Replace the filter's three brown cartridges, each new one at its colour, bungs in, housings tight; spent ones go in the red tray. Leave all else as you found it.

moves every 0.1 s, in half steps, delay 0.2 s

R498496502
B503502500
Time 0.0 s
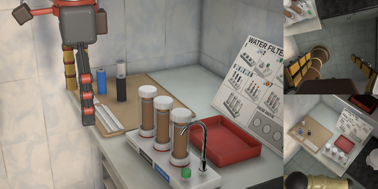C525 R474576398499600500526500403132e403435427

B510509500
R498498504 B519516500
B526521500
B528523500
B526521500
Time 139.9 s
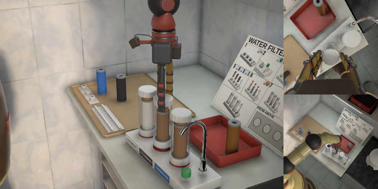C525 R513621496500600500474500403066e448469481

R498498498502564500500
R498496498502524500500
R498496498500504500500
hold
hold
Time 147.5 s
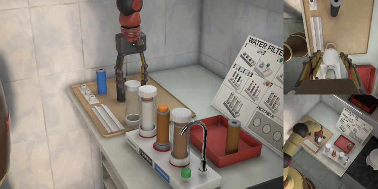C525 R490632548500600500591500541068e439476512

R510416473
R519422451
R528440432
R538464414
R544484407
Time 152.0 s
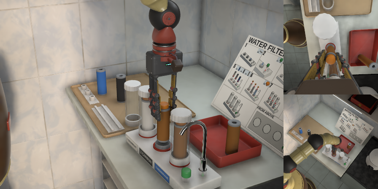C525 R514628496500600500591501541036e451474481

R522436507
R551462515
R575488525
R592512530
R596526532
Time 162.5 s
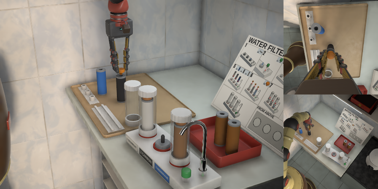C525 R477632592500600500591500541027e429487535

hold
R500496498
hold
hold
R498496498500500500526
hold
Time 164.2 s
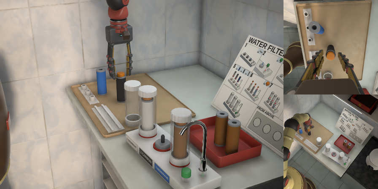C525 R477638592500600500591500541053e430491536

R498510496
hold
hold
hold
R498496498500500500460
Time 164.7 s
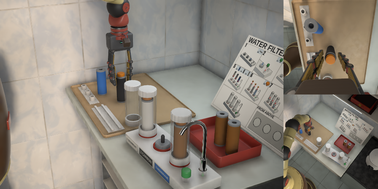C525 R477644592500600500591500541053e431495538

R498496500500500500460
R498496498500500500460
hold
R498496496500500500460
R500496498500500500460
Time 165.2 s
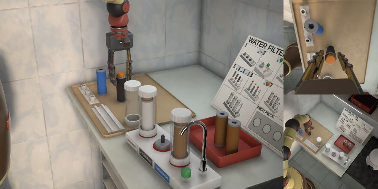C525 R477644592500600500591500541047e431495538

R500496498500500500463
hold
hold
hold
R498492498
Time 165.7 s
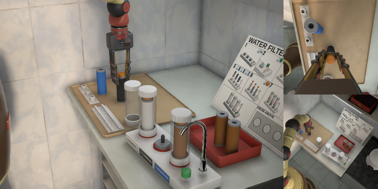C525 R477644592500600499591500541036e431496538

R498472498
R498450496
R503428490
R508422476
R521430453
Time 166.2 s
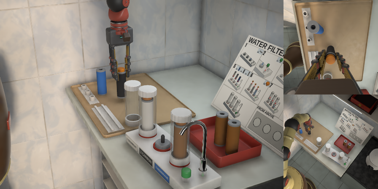C525 R477637592500600500591500541036e430492537

R537448430
R551458419
R562460416500500500500
R568466416
R570470416
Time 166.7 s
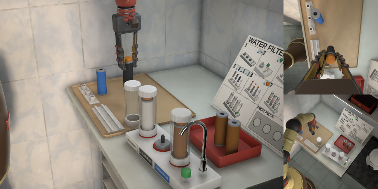C525 R487622576500600500591500541036e432478526

R572474416
R572474416
R570476414
R566474412
R558476406
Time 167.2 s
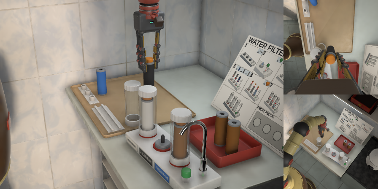C525 R506616554500600500591500541035e441474512

R550476403
R539482396
R525486391
R507492388
R493494389
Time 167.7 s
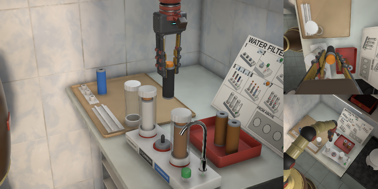C525 R520611528500600501591500541035e447471498

R477498392
R466502400
R467514424
R475528450
R486542475
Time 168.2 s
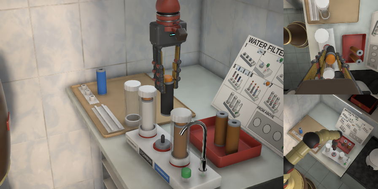C525 R516611500500600501591499541036e446465483

R495544490
R498528498
hold
R496494498
hold
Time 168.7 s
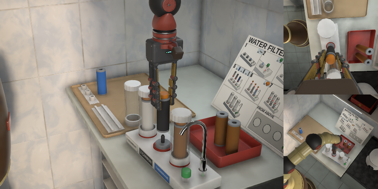C525 R514621496500600500591500541035e449469481

hold
hold
hold
R500496500
hold
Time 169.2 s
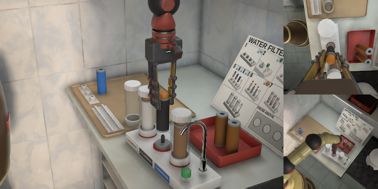C525 R513621496500600500591500541035e448469481

R498496498
hold
hold
R498508498
R498520498
R498526498
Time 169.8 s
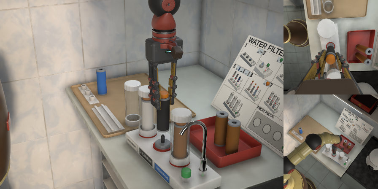C525 R513621496500600500591500541035e448469481

R498524498
R498524498
R498524498
R498520498
R496516498
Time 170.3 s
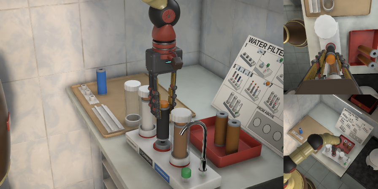C525 R513629496500600500591500541035e451474481

R498508498
R498500498
hold
hold
R500496498
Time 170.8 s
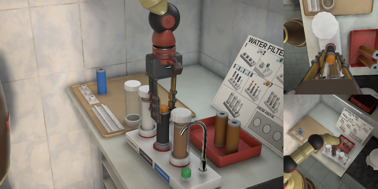C525 R513632496500600500591500541036e453477482

hold
R498496498
hold
R496498498500500500520
hold
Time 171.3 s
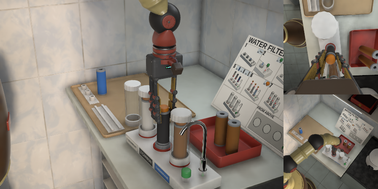C525 R514632496500600500591500541036e453477482

R498498498
hold
hold
hold
hold
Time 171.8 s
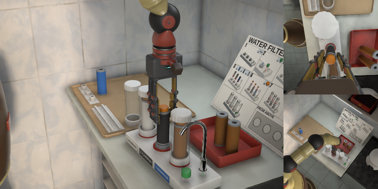C525 R513632496500600500591500541048e453477482

hold
R498496498
R498484498
R498466498
R496438500
R494416500
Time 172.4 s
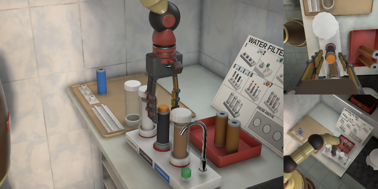C525 R514630496500600500591500541056e453476482

R495416508
R491436515
R482462537
R472478560
R463490580
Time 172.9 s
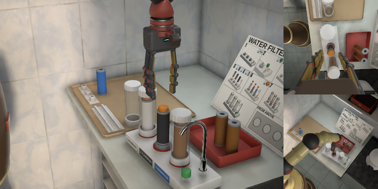C525 R512612498500600500591500541056e445464481

R456494587
R454496589
R454496589
R454498587
R456502587
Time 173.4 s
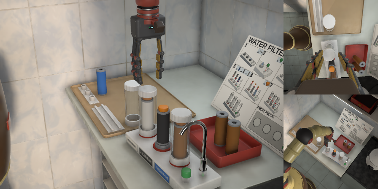C525 R502611521500600499591500541056e439462492

R459514584
R461526578
R470534558
R482536537
R491524513
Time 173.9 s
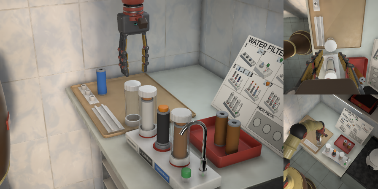C525 R491615544500600499591501541056e434464505

hold
hold
R496496498
R498498500500500500514
R500508500
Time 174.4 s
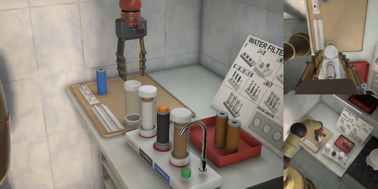C525 R490620547500600500591500541056e435468509

R500522498
R498536496
R498542496
R498538498
R498530498502500498500
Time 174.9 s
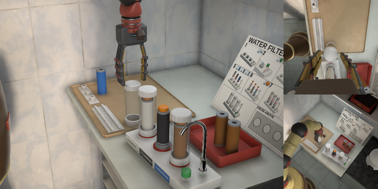C525 R490626548499600499591501541070e437472511

R498514498
R496504496
hold
hold
hold
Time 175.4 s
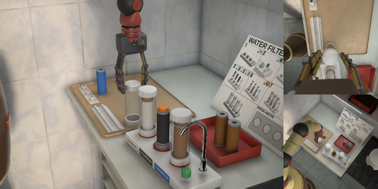C525 R490632548500600500591500541070e439477512

hold
hold
R498494496
hold
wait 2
R498498498500500500460
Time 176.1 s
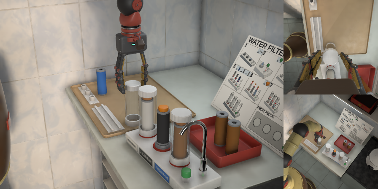C525 R490632548500600500591500541070e439476512

R498498498500500500460
R498496498500500500460
hold
hold
R498496498500500500460
R498496498500500500460
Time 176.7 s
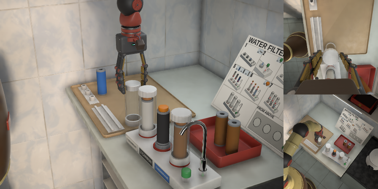C525 R490632548500600500591500541063e439476512

R498496498500500500490
R498496498500500500490
R498496498500500500490
R498490498
R498470496
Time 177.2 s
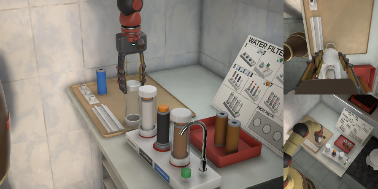C525 R490632548500600500591500541054e439476512

R498442496502498500500
R501410492500490500500
R503392484500482500500
R510386475500476500500
R514390465500472502500
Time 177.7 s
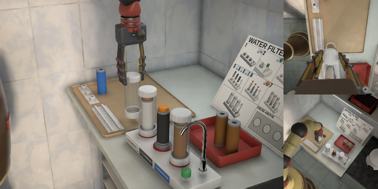C525 R490621547500600500590500544054e435469509

R517390461498470502500
R519392461498468500500
R517394459498468500500
R519406453500466500500
R524432443500466500500
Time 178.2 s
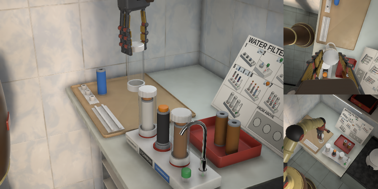C525 R494592539501600500576499565054e426452498

R531460430498466502500
R540482412498466502500
R546492401500466500500
R547496395500468498500
R543500399498470498500
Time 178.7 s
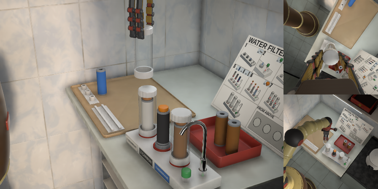C525 R501577522500600500552500586054e424445487

R536512414498470498500
R528526434498472498500
R517536457498474498500
R508538476498478500500
R501522490
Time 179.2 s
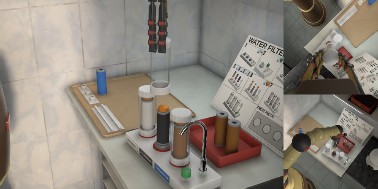C525 R512580499500600501525499597054e430447478

hold
R498494500500500498500
hold
R498500498
R498514498
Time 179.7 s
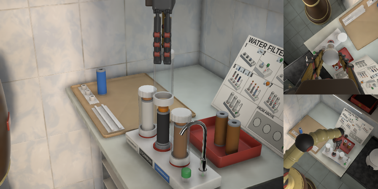C525 R513586496500600500516500599054e433450477

R498530500
R498538500
R498542498
R496550498
R496560498
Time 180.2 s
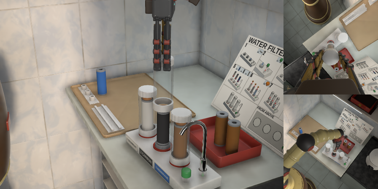C525 R513592496500600500515500599054e436453478

R498562498
R498562498
R498562498
R498556498
R496540498
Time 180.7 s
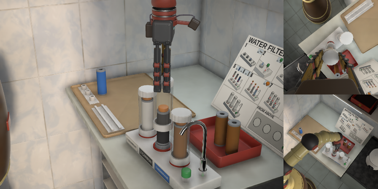C525 R513608496500600500515500599054e443461480

R498524498
R496514498
R498510498
hold
hold
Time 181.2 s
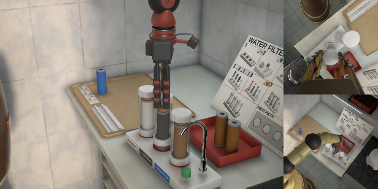C525 R513619496500600500515500599054e448468481

R498496498500546500500
R498498498500594500500
R498498498500612500500
R498498498500612500500
R498498496502614500500
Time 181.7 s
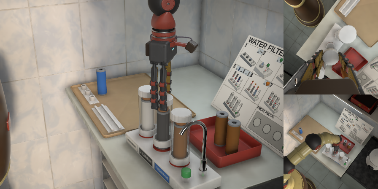C525 R513620496500600500548500588054e448469481

R498498496502614500500
R498498496502614500500
R498498496500612500500
R498498496500612500500
R498498496500614500500
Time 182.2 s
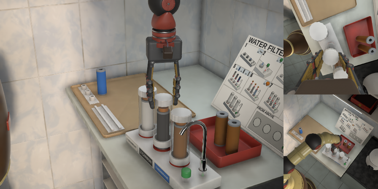C525 R513620496500600500600500501054e448469481

R498498496500614500500
R498498496502612500500
R496498496500612500500
R496498496500614500500
R496498496500614500500
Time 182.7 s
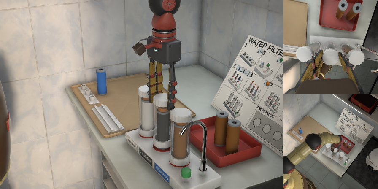C525 R513621496500600500550500414054e448469481

R496498496500608500500
R496496496500582498500
R496496496500554498500
R496496496500540500500
R496496496502536500500
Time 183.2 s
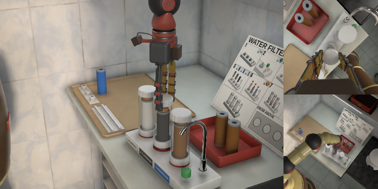C525 R513621496500600500457500410054e448469481

R496496496502536500500
R496496498500538500500
R496496498500538500500
R496496498500536500500
R496496498500536500500
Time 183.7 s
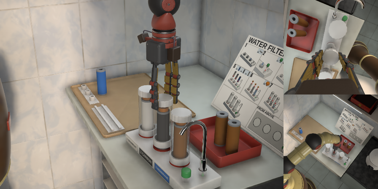C525 R513621496500600500428499431054e448469481

R496496496500536500500
R496496496500538500500
R496496498500538500500
R496496498500536500500
R496496498500536500500
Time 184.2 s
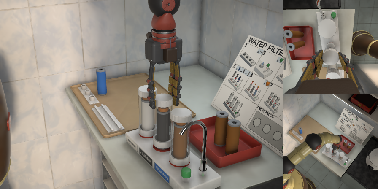C525 R513621496500600500408499460054e448469481

R496496498500536498500
R496496498500538498500
R496496498500538500500
R496496498500536498500
R496496498500536498500
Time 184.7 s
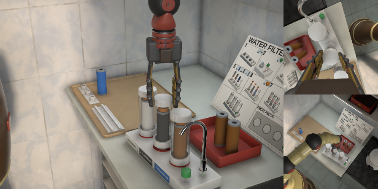C525 R513621496500600500400500494054e448469481

R496496498500538498500
R496496498500538498500
R496496498500536498500
R496496498500536498500
R496496498500536498500
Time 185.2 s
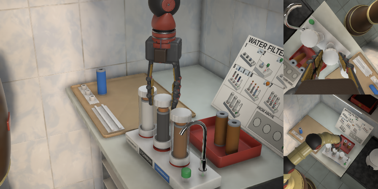C525 R513621496500600500404500529054e448469481

R496496498500538498500
R498496498500538500500
R498496498500536500500
R496496498500536500500
R498496498500538500500
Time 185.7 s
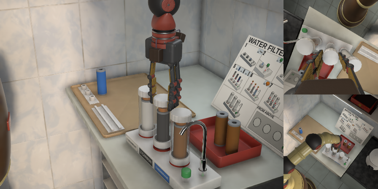C525 R513621496500600500421500561054e448469481

R498496498500534500500
R498496498500520500500
hold
R498496498500502500500
hold
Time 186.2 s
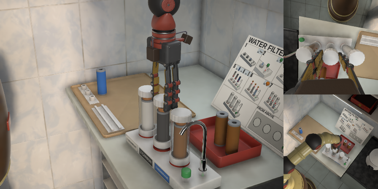C525 R513621496500600500442500581054e448469481

hold
R498498498500496500515
R498498498500492500512
R498498498500476500500
R498496498500456500500
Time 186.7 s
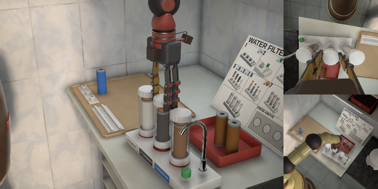C525 R513621496500600500442500581054e448469481

R498496498500424498500
R498496498500398498500
R496496498500386500500
R498496498500382500500
R498498496500382500500
